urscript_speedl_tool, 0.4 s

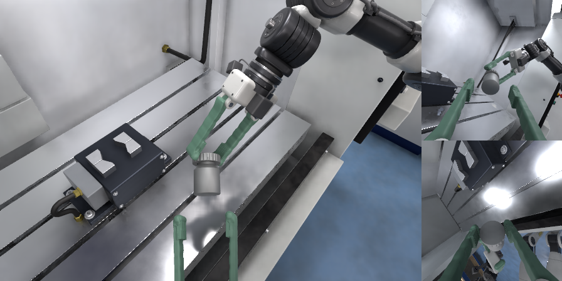R 14 419 317, -52 76 -40, 72 63 27, 52. L 12 446 186, -4 -26 96, 95 -31 -5, 75. Camera 630, 4 77 64, 100 -5 0

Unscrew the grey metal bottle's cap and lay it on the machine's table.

speedl(in_tool([-0.016, -0.020, 0.003, 0.07, -0.13, 0.14]), a=5) # right
rq_move(167) # right
speedl(in_tool([0.000, 0.000, 0.000, 0.00, 0.00, 0.00]), a=5) # left
rq_move(100) # left
